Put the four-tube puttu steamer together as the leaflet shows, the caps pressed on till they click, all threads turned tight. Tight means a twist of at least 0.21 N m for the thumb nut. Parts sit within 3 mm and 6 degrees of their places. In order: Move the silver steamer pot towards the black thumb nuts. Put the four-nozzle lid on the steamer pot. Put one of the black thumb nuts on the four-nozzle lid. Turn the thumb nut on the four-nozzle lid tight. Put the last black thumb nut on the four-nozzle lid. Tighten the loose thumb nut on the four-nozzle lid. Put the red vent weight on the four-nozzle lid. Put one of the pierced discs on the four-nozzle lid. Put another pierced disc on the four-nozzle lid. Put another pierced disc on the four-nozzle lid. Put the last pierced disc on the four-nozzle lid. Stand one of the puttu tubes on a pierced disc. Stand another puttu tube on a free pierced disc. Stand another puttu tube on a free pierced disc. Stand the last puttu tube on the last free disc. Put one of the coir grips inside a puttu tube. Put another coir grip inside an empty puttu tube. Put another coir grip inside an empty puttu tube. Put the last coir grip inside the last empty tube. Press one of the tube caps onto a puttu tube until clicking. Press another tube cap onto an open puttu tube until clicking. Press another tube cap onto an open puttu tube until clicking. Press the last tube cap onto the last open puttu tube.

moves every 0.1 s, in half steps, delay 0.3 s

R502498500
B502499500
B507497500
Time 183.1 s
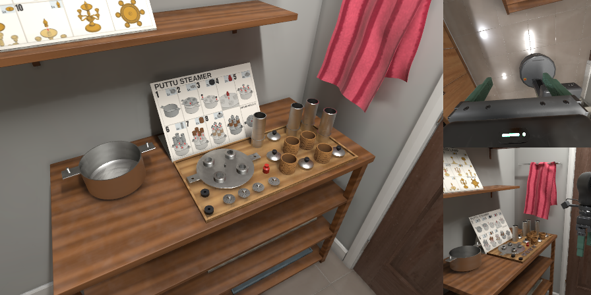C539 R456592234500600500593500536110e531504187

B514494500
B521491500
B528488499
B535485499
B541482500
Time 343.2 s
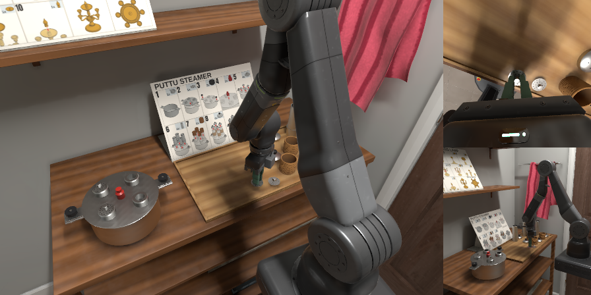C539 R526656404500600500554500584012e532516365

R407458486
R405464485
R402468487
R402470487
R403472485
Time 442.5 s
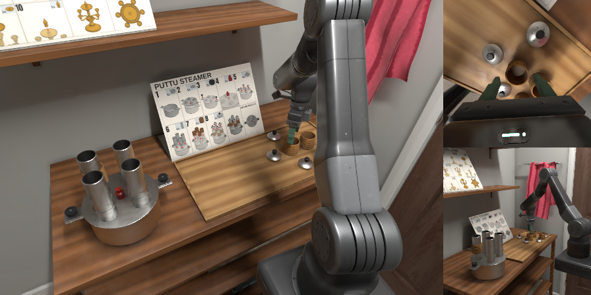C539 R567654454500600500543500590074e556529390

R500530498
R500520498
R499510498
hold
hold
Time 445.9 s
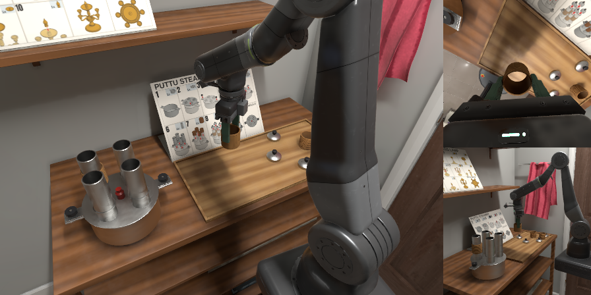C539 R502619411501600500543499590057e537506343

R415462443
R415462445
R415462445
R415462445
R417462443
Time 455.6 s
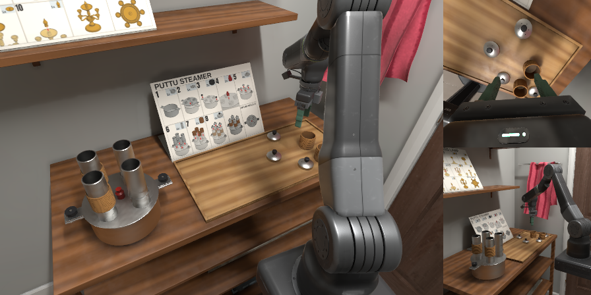C539 R579639459500600500554500584073e562525386

R509544504
R500540500
R499528498
R499514498
hold
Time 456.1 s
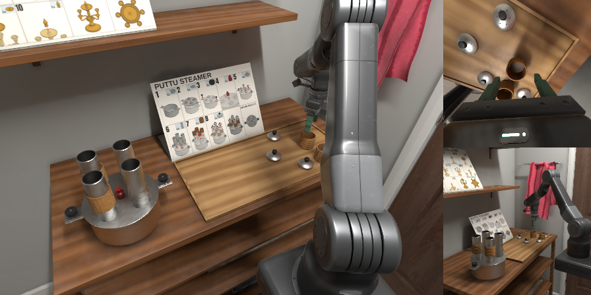C539 R586649463500600500554500584073e565533394

hold
hold
R499498498500502500500
hold
hold
hold
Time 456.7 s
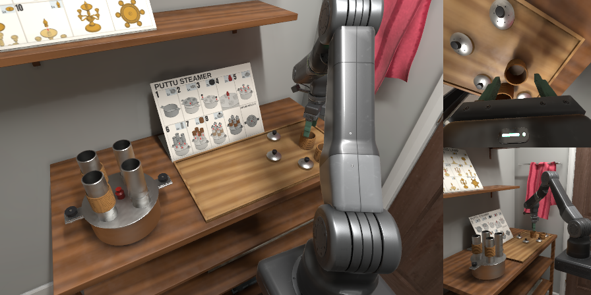C539 R585652463500600500554500584073e565534395

hold
hold
hold
R497498497
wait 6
R499510496
R499522496
R499532496
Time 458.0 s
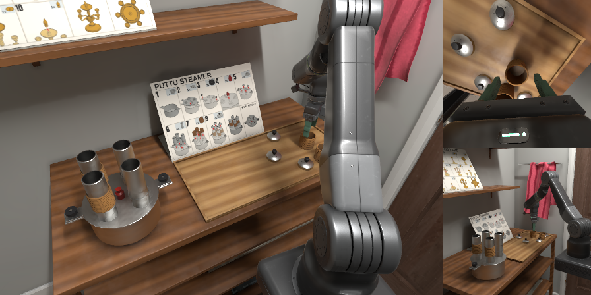C539 R585652463500600500554500584073e565534395

R499536496
R499532498
R499522498
R500510498
hold
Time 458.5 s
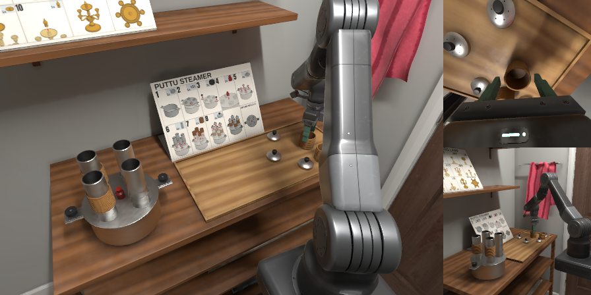C539 R585660463500600500554500584073e565538399

R499498498
R499498498500500500471
hold
hold
hold
hold
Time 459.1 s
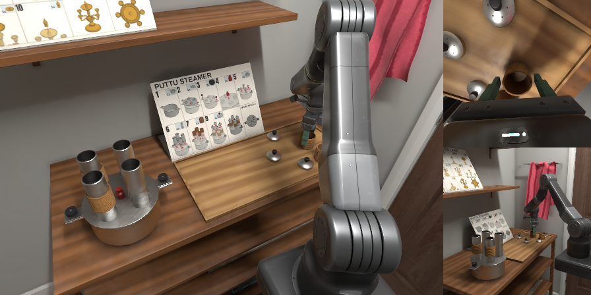C539 R585662463500600500554500584065e565538400

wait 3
R499484498
R495468495
R482448490
R465436481
R443434470
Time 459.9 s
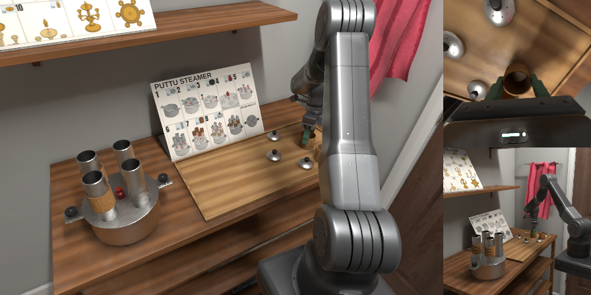C539 R585660463500600500554500584057e565537398

R426438464
R415446459
R412452456
R410458454
R408462453
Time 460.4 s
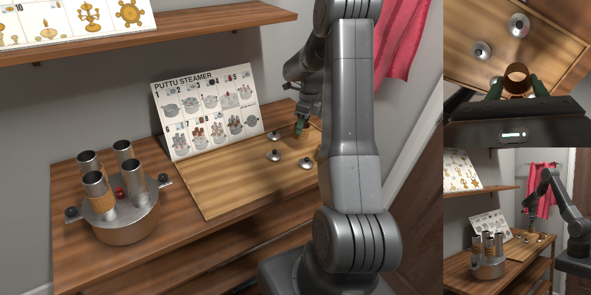C539 R571644456500600500554499584057e556524385

R406464453
R406466455
R408466455
R408466455
R408466453
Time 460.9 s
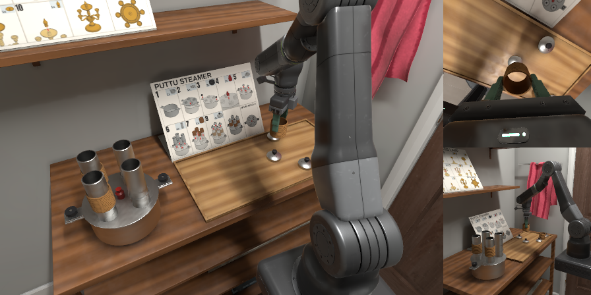C539 R546633444501600500555499584057e546516371

R408466453
R408466455
R408466455
R408466453
R408466453
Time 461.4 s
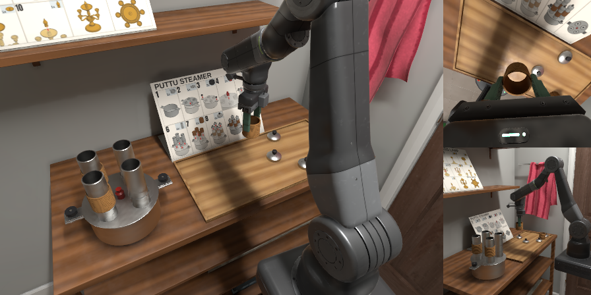C539 R517623431501600500555499584057e538511358

R408466455
R408466455
R408466455
R410468456
R410468456
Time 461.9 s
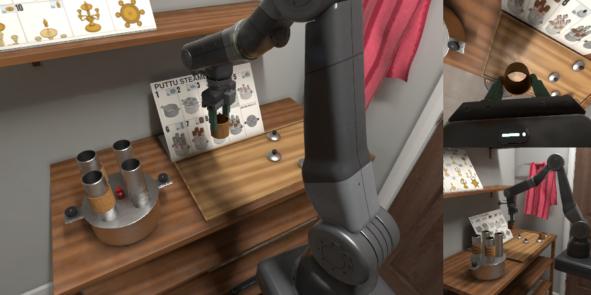C539 R491614419501600500555499584057e532509349

R410466454
R408466453
R408466455
R410468456
R410470456
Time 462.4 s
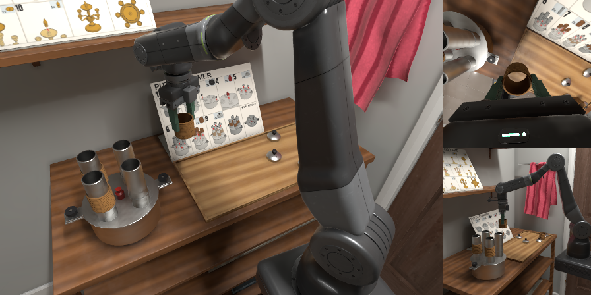C539 R465605406501600500555499584057e524511344

R414472457
R420476458
R434482466
R451492474
R471502485
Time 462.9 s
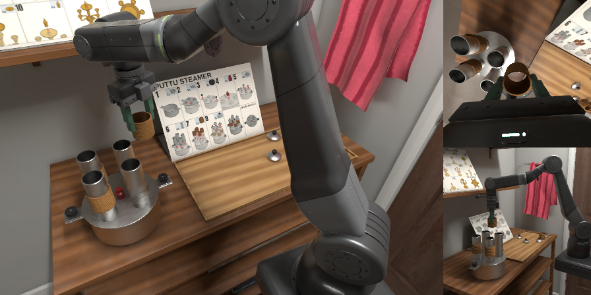C539 R443598396501600500555499584057e512515341

R485510492
R497518497
R502520499
R502512499
hold
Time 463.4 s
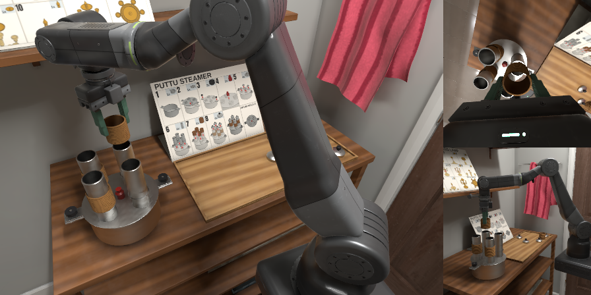C539 R432599391500600500555500584057e507518341

hold
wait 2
R504498499
R506498499
hold
hold
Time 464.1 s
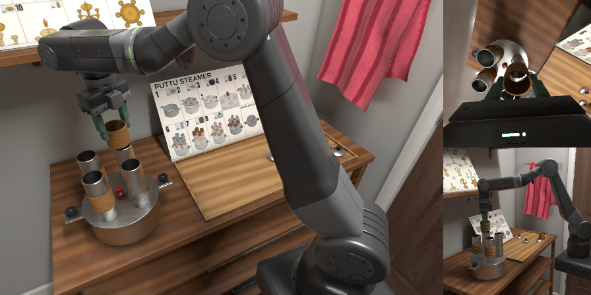C539 R432601391500600500554500584057e507518341

hold
hold
R504498499
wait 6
R501500502
R501504504
R503504503
R504504501
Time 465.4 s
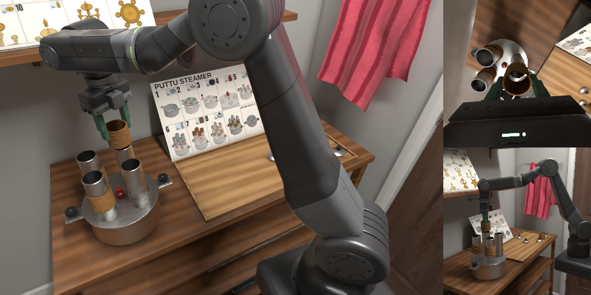C539 R432601391500600500554500584057e507518341

R502508500
R502514500
R502514499
R502516499
R502526499
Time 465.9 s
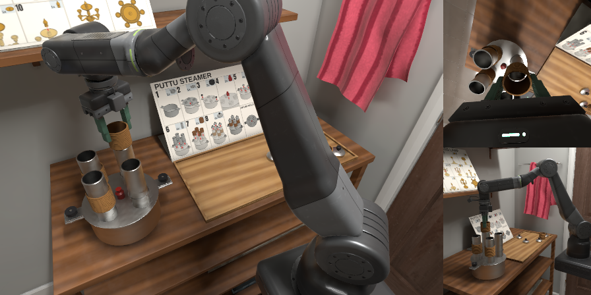C539 R432604392500600500554500584057e506519342

R502538499
R502558499
R502574500
R502574500
R504562499
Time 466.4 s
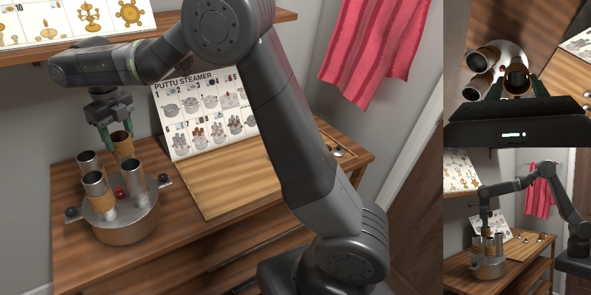C539 R432616392500600500554500584057e503521343

R504540499
R502520499
R502506499
hold
hold
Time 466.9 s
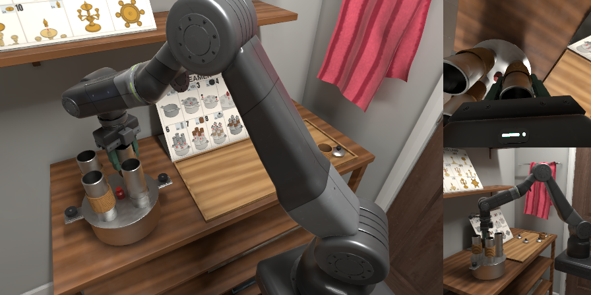C539 R432629392500600500554500584057e499525345

R502500500500500500511
hold
hold
hold
hold
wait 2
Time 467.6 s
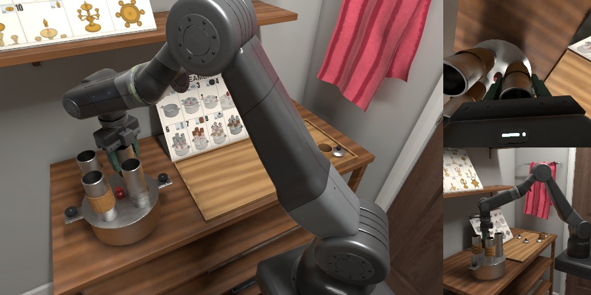C539 R432629392500600500554500584068e499525345

hold
R502484499
R502466499
R503436497
R504414499
R516416502
R533430508500500498505
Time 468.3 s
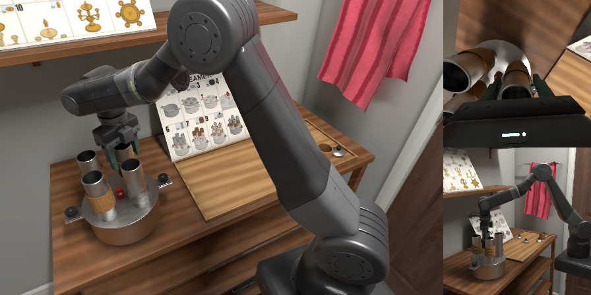C539 R432622392500600500554500584068e501522344

R559458518
R586486527500500500500
R600504530
R604514531
R604518531
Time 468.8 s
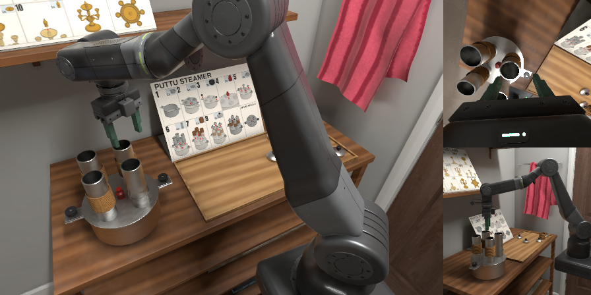C539 R442607395500600500554499584073e513515342

R604518531
R604518531
R606518531
R606518531
R604518531
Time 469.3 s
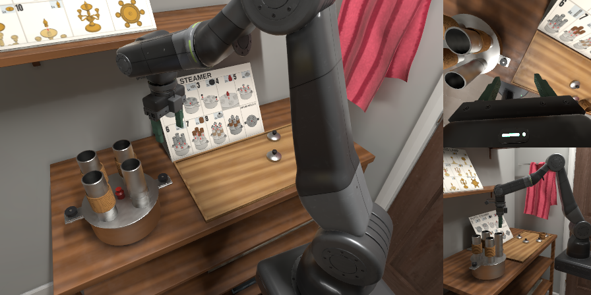C539 R470611404500600500554500584073e527509343

R604520531
R604520531
R604518531
R602518530
R602518530
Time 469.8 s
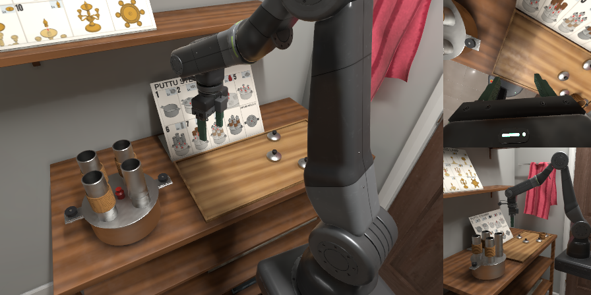C539 R501618414500600500554500584073e537507346

R604518531
R603520533
R601520532
R602520530
R604518531
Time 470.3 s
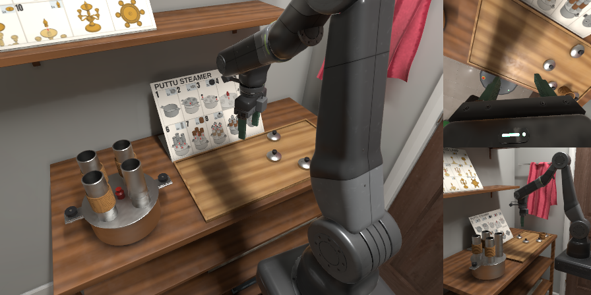C539 R527622421500600500554500584073e545507351

R603518533
R601520532
R601520532
R601518532
R601518532
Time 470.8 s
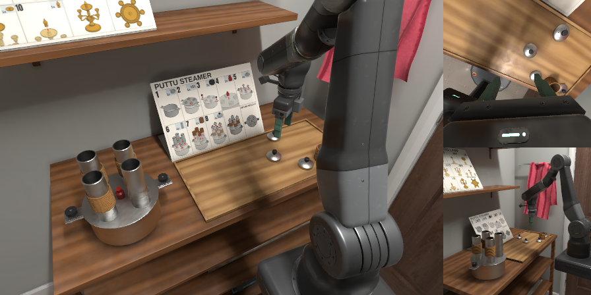C539 R555628430500600500554500584073e554510361

R599518532
R592522528
R578526525
R559534518
R542540512
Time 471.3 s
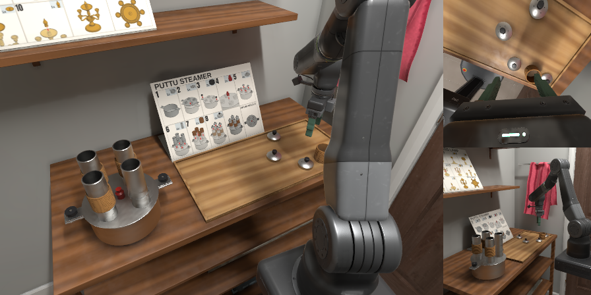C539 R586634440500600500554500584073e565516373

R523552506
R508560500
R500550498
R499532498
R499514498
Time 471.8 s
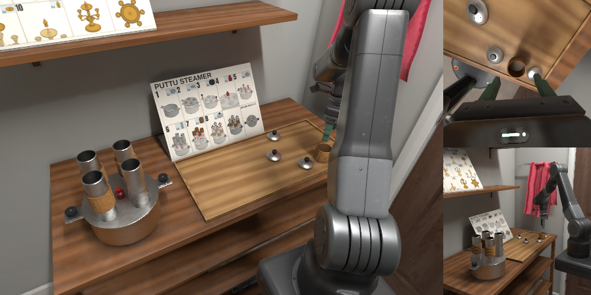C539 R596648444500600500554500584073e570523383

hold
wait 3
R497498497
R495498497
hold
hold
